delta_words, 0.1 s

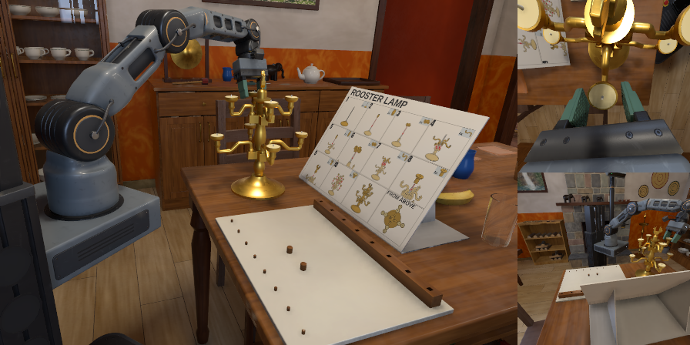R -11 167 1161, 16 94 -30, -87 -1 -49, 52. Base. Camera 1211, 1 35 94, 100 -4 0

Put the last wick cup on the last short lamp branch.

R up 3 away 1 tipaway 0 B500500500
